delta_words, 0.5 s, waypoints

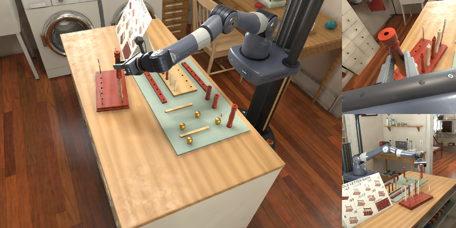R -186 655 924, -78 42 46, 51 1 86, 23. Base. Camera 891, 3 71 70, 100 -4 0

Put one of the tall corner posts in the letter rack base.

R right 1 down 93 near 2 tipaway 0 close 23 B500500500
